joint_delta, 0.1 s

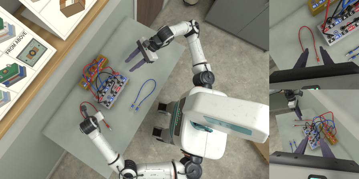R joints 101 67 -59 115 -79 80 15, 478 -211 317, 56 44 -70, 63 -78 1, 50. L joints 91 20 -70 61 -99 93 -2, 629 114 143, 19 -17 -97, -67 -75 0, 50. Torso joints 325. Base. Camera 371 91 1085, 6 -22 -97, -97 -24 0

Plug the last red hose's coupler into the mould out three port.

R502501505511513506504500 B500500500
